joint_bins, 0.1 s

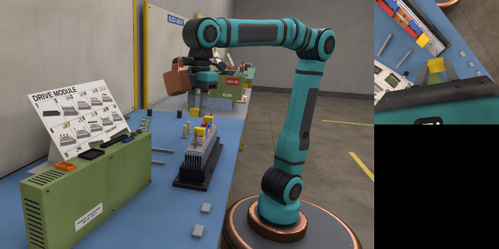R joints -43 -12 105 0 86 -11, 407 326 238, 0 0 -100, -81 58 0, 35. Camera 297 1130 433, 16 -95 -28, -98 -18 4

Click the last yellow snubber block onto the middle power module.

135 123 132 128 129 107 60
